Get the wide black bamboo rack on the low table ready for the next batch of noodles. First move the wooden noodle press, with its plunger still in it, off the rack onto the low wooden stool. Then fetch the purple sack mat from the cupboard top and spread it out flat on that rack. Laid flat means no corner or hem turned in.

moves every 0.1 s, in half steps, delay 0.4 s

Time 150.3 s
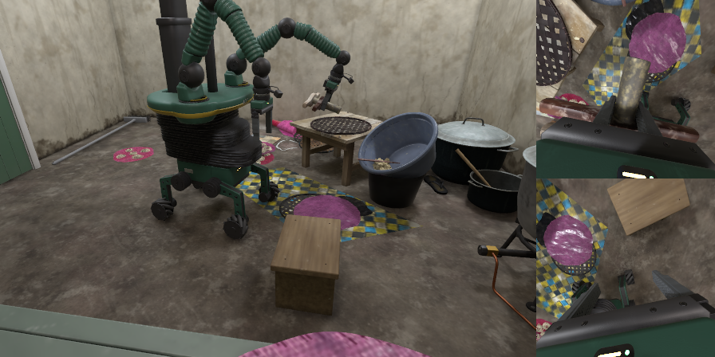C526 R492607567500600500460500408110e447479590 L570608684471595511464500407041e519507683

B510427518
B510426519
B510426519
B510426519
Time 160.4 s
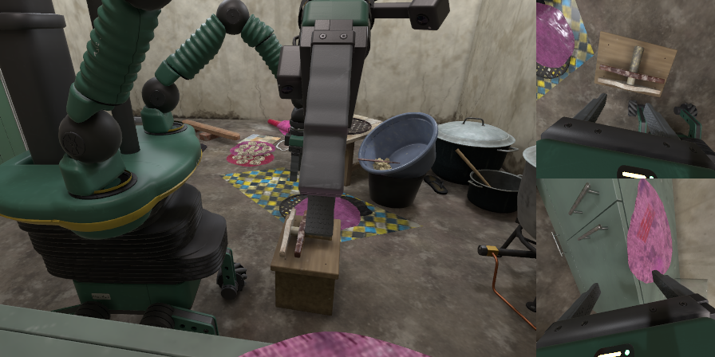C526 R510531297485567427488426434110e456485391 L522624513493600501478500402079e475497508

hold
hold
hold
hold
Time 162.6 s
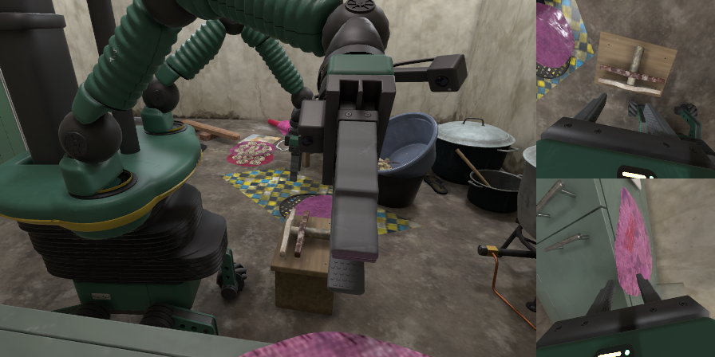C526 R513539288482544412492410456044e465491395 L522624514493600501478500402079e475497509

R496504485
R495500491
hold
R497496500
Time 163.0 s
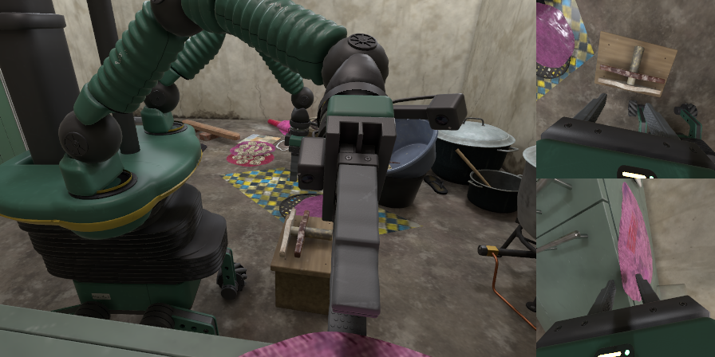C526 R512543283482542411492409459044e467494394 L522624514493600501478500402079e475497509

hold
R498496501500500500460
R498496501500500500460
R498496501500500500463
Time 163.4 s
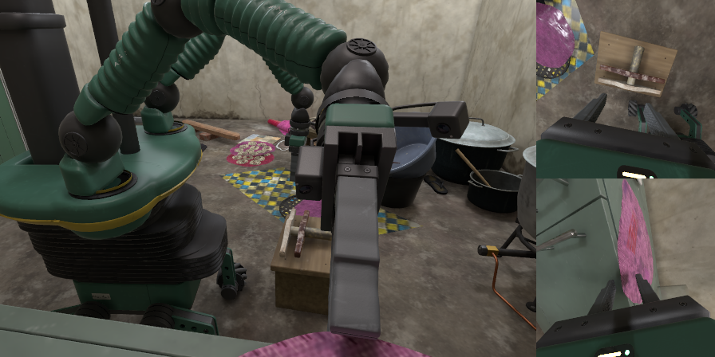C526 R512544282482542411492409458044e467494393 L522624514493600501478500402079e475497509

hold
hold
hold
hold
hold
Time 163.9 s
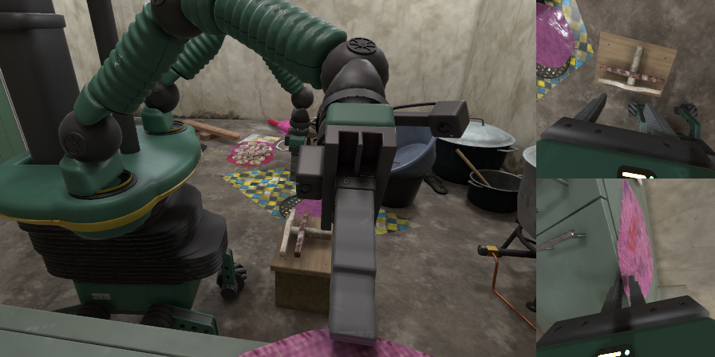C526 R512544282482542411492409458008e467494393 L522624514493600501478500402079e475497509

R499490508
R498484520
R499472537
R500462548
R502454560498500501500
R502454567498498501500
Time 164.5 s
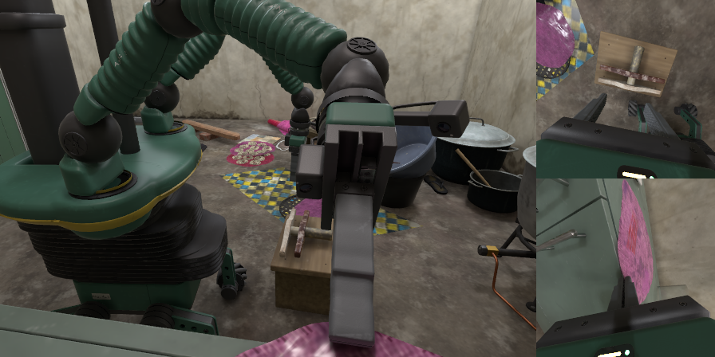C526 R512543283482542411492409458002e466493394 L522624514493600501478500402079e475497509

R504456579498496501500
R507458586497494500500
R511460594497490500500
R513460600497488500500
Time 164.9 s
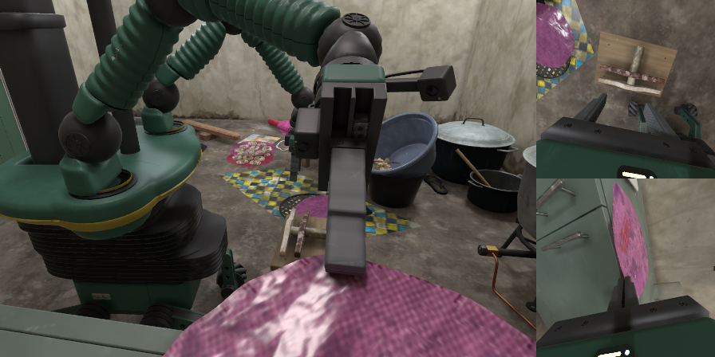C526 R512535294483542411492409459002e461488400 L522624514493600501478500402079e475497509

R513460602498488501500
R514462601498488501500
R519468592498486501500
R528474583497482500500
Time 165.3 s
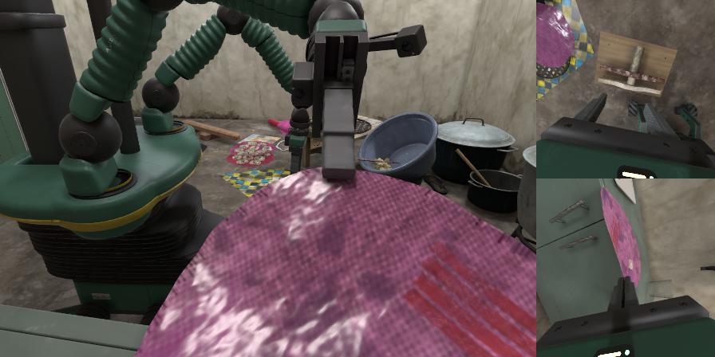C526 R514528309488541409494409460002e454483407 L522624514493600501478500402079e475497509

R541482567498474501500
R552492553501468502500
R559496542503464500500
R563500537503462500500
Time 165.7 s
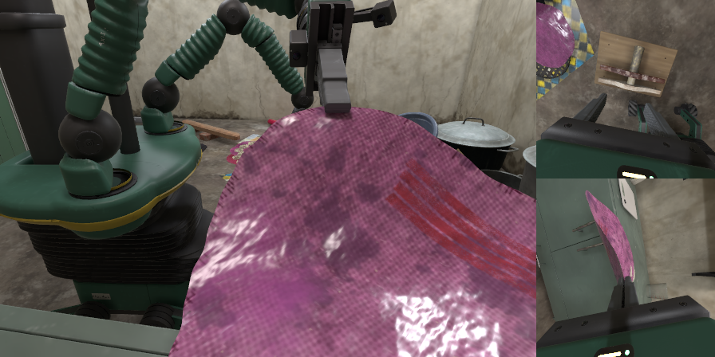C526 R518520332499539408500408461002e443478412 L522624514493600501478500402079e475497509

R563500537503462500500
R563500537503462500500
R561500538502462499500
R555498533502466499500
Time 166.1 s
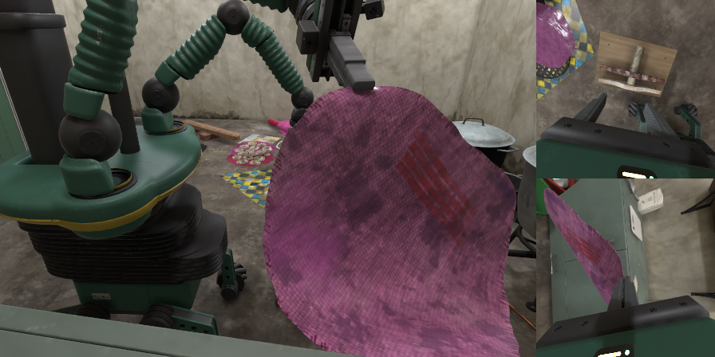C526 R530519343520540411509408461002e440476412 L522624514493600501478500402079e475497509

R540498524501474502500
R525498516501482502500
R512498508
hold
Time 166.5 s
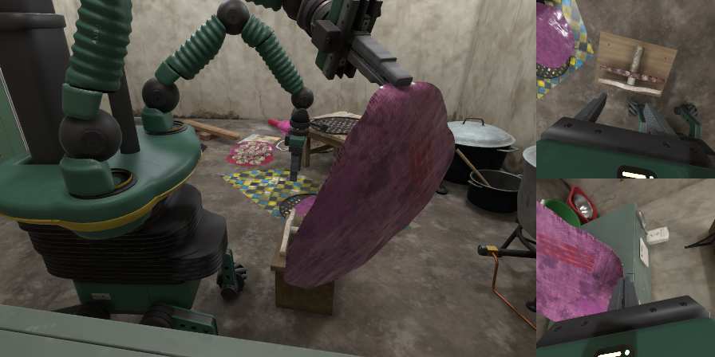C526 R542520350540541418519409463002e438475412 L522624514493600501478500402079e475497509

hold
hold
hold
hold
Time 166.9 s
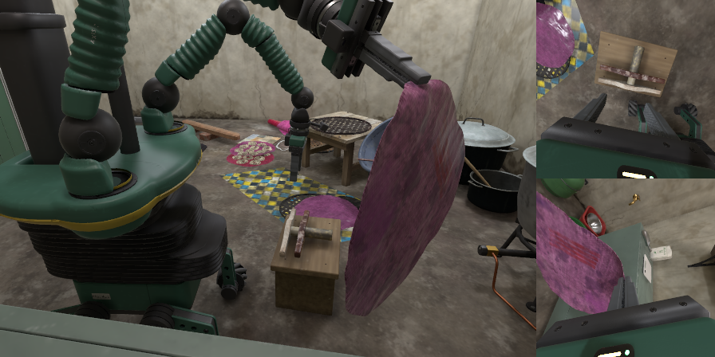C526 R548520355550542425524409465002e437475411 L522624514493600501478500402079e475497509

R498498497
hold
hold
hold
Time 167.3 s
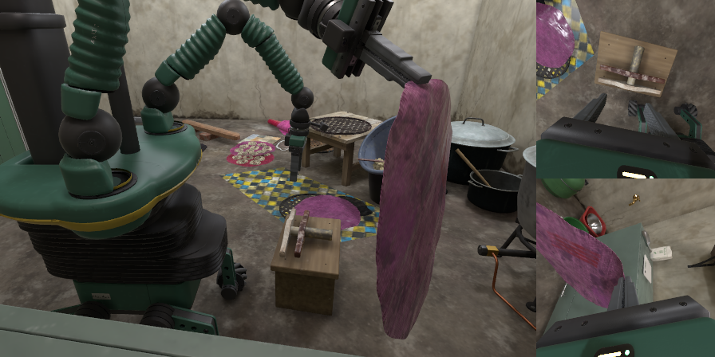C526 R548520354550542425524409465002e437475411 L522624514493600501478500402079e475497509

hold
hold
hold
hold
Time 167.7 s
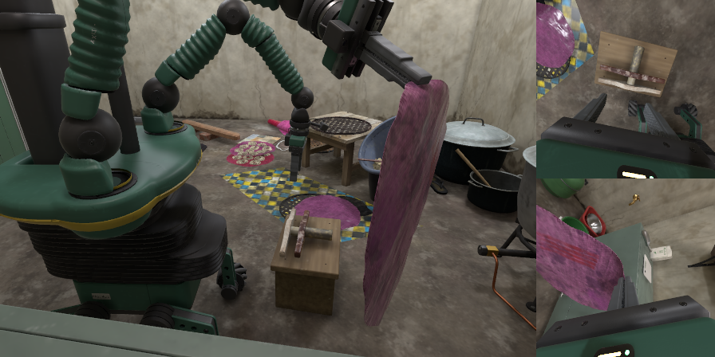C526 R548520354550542425524409465002e437475411 L522624514493600501478500402079e475497509

hold
hold
hold
hold
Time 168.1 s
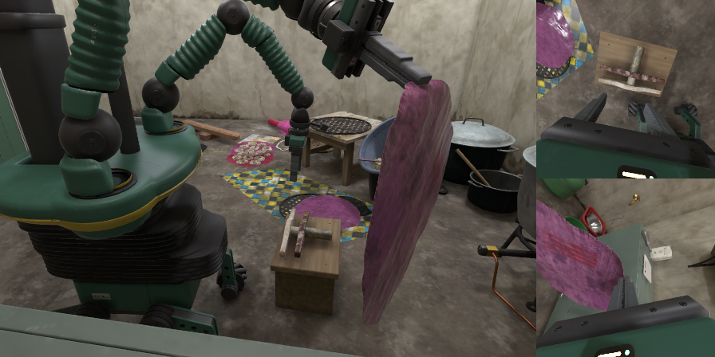C526 R548520354550542425524409465002e437475411 L522624514493600501478500402079e475497509

hold
B501504501
B502509504
B503515506
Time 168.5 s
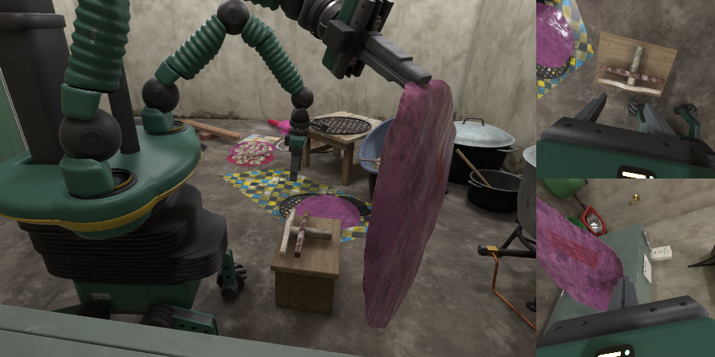C526 R548520354550542425524409465002e437475411 L522624514493600501478500402079e475497509

B504520507
B505525509
R498496504 B506530512
B507534513
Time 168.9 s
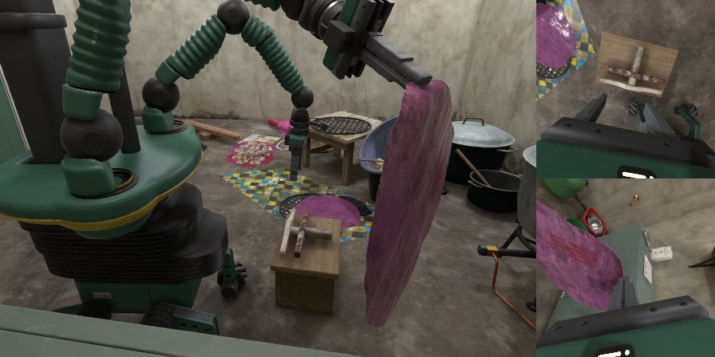C526 R550520357551543425524409465002e439475415 L522624517493600502479500402079e476497513

B508539515
B509543517
B509547518
B510551520
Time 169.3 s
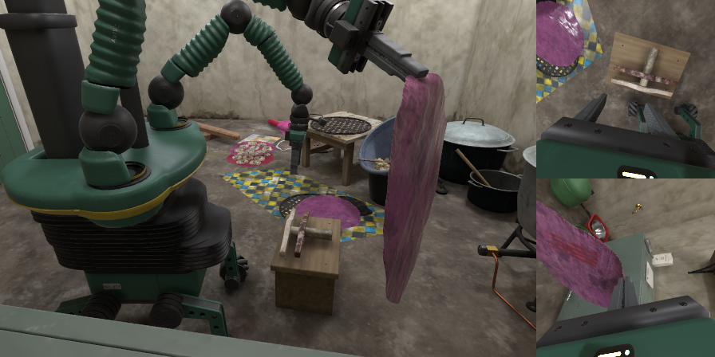C526 R555520374553542427525409466002e443475429 L523624532493600501482500402079e477497528

B511555521
B511559522
B512562524
B512564525
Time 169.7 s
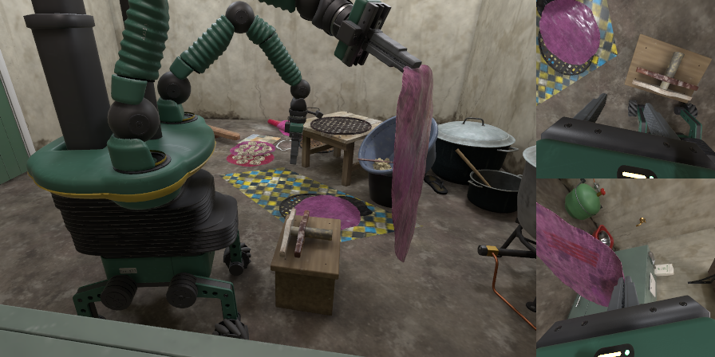C526 R563520397556542429527409467002e447475445 L523624555493600501486500401079e477497546

B513566525
B513568526
B513570527
B513571527
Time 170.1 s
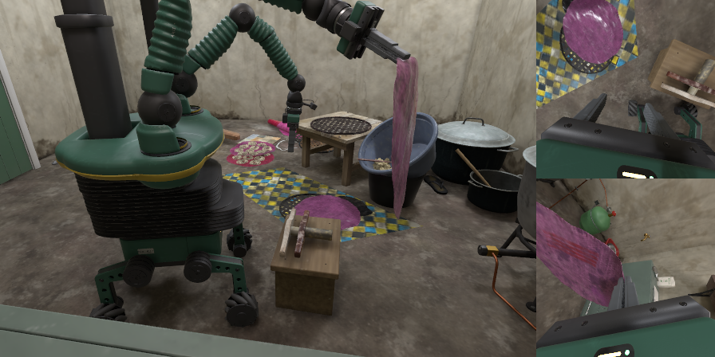C526 R573520440562542434529409469002e455475482 L522624593493600500494500400079e476497585

B513572528
B513572528
B514572528
B514571528
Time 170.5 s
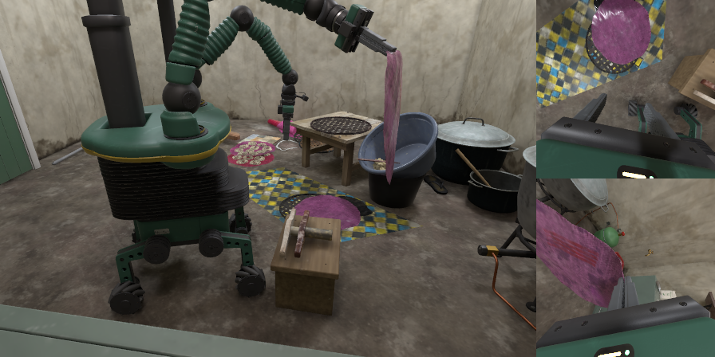C526 R581520484567542439532409472002e459475517 L517624633493600500502500400079e472497621

B513571527
B513570526
B513568526
R499496498500498500500 B513566526
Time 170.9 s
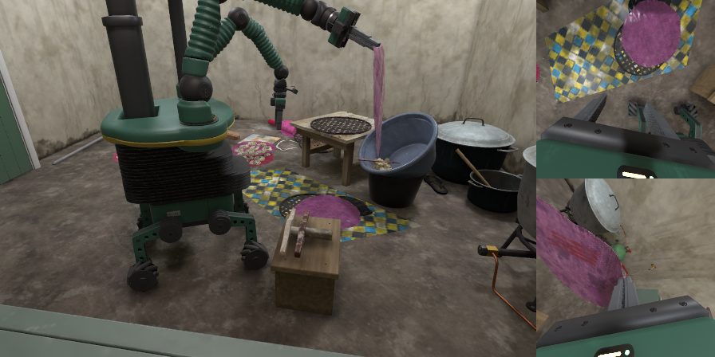C526 R584520531572542445534409475002e461475554 L508624674493600499511500401079e464497658

B512564525
B512561523
R497498500 B511558522
B510555521
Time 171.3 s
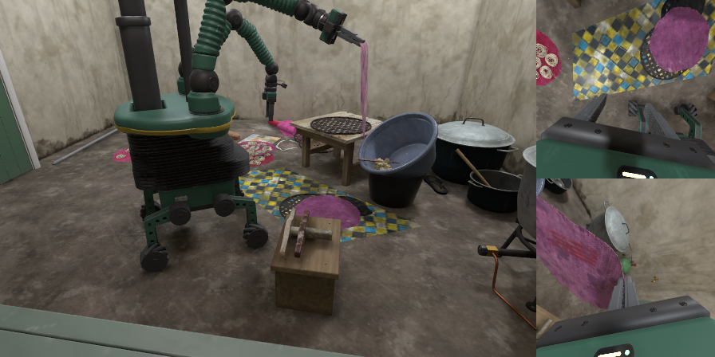C526 R584520577576542451536409478002e459475588 L496624712493600498519500402079e454497693

B510551520
L499496498 B510547519
B509543517
R501498494 B507539515
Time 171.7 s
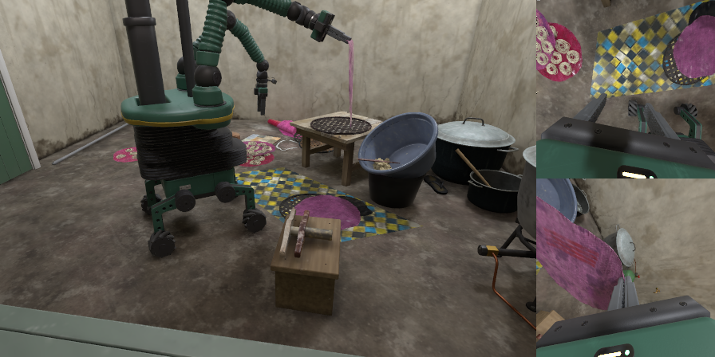C526 R581520616580542457537409481002e455475618 L483624745494600498526500403079e443497722

B506534513
B506529511
B505524509
B504520508
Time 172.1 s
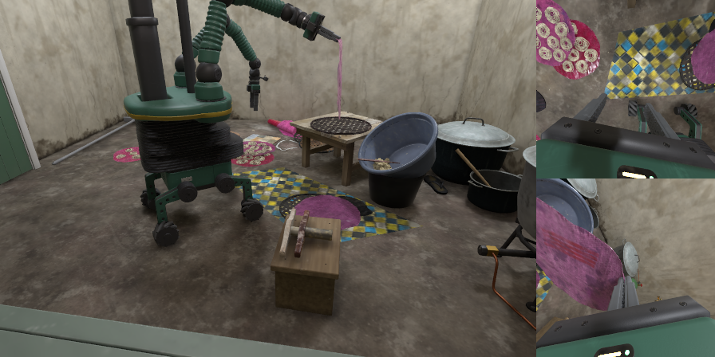C526 R577520643582542461538409483002e452475635 L473624767494600498531500405079e436497738

B503514506
B502509503
B502504502
B507501508
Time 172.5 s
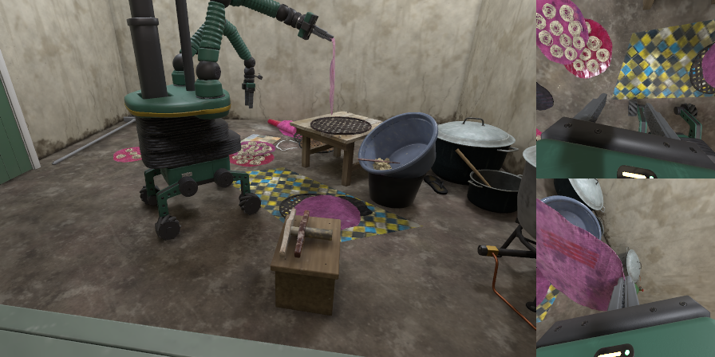C526 R573520662583542464539409484002e449475650 L465624782494600497534500406079e429497753

B519500522
B534501539
B547502552
B554503560
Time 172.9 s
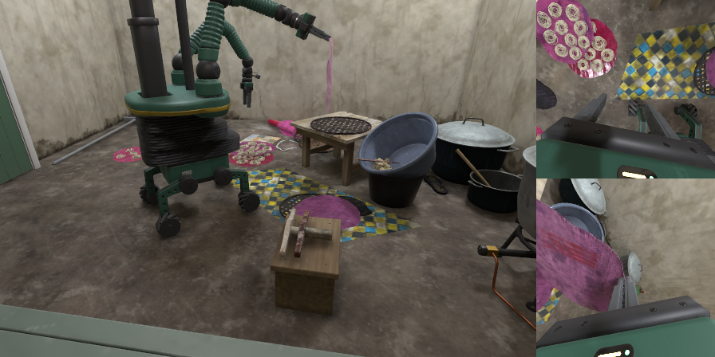C526 R572520669584542465539409484002e449475656 L462624788494600497535500407079e426497758

B557503564
B555503563
B549503556
B539502545
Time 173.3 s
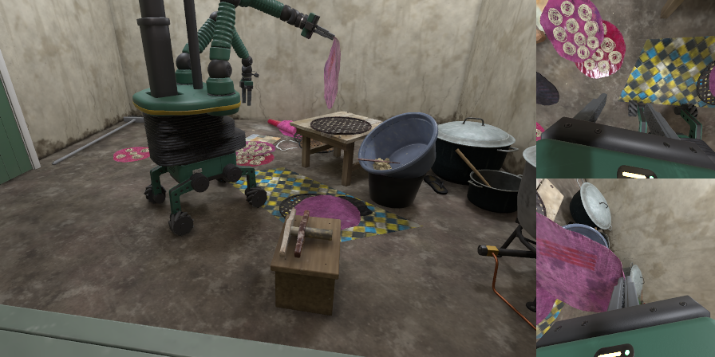C526 R585520701587542476541409490002e466475675 L460624805494600497547500412079e429497773

B527501531
B512500514
hold
hold
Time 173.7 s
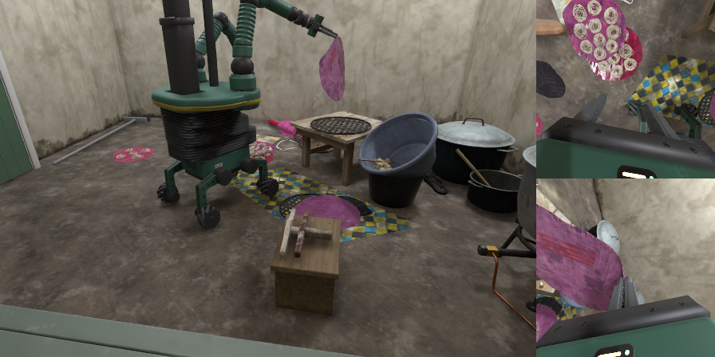C526 R595520749590542492542409497002e482475700 L454624828495600495562500422079e428497790

hold
hold
hold
hold
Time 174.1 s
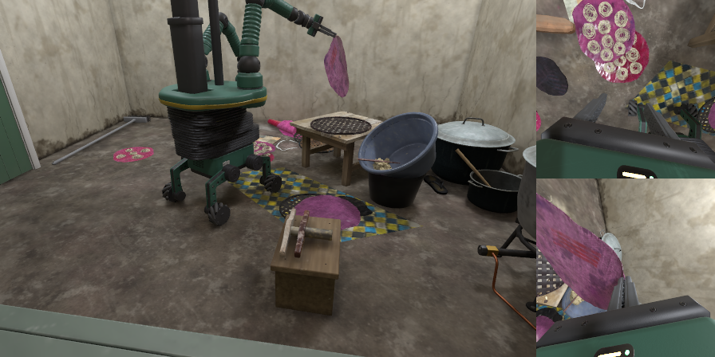C526 R595520759591542496542409499002e483475703 L451624833495600495565500424079e428497792

hold
hold
hold
hold
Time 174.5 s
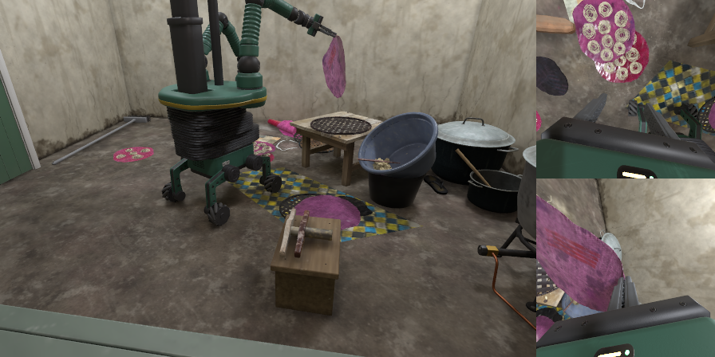C526 R595520759591542496542409499002e483475703 L451624833495600495565500424079e428497792

hold
hold
hold
hold
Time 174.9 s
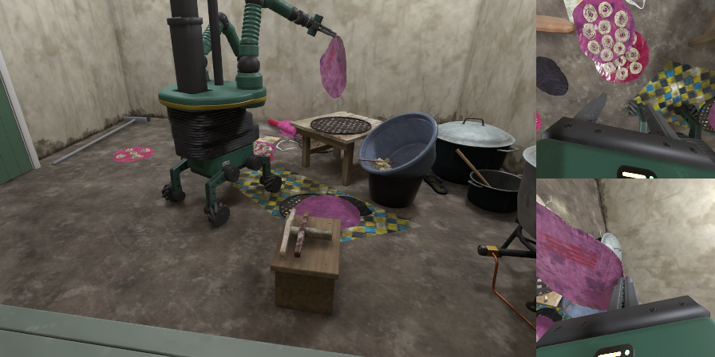C526 R595520759591542496542409499002e483475703 L452624833495600495565500424079e428497792

hold
hold
hold
hold
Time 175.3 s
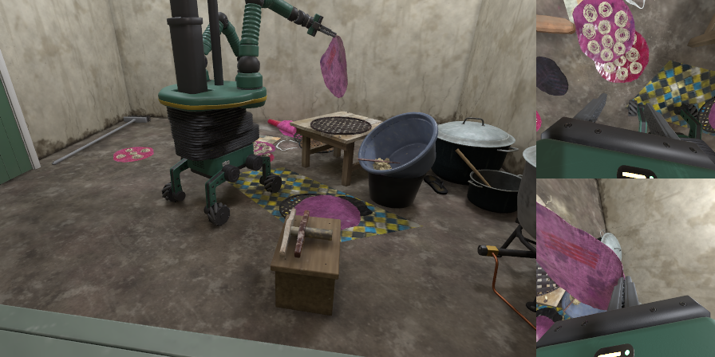C526 R595520759591542496542409499002e483475703 L452624833495600495565500424079e428497792

hold
hold
hold
hold
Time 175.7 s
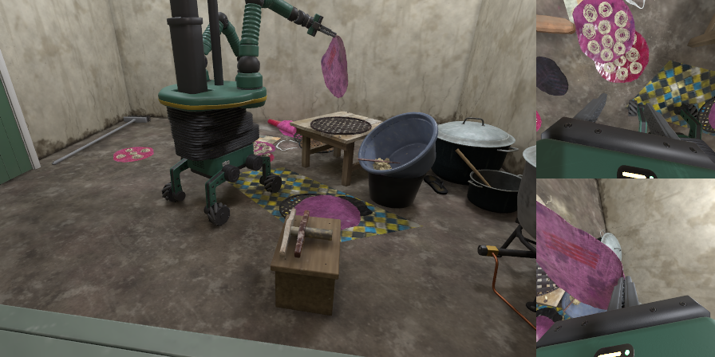C526 R595520759591542496542409499002e483475703 L452624833495600495565500424079e428497792

hold
hold
hold
hold
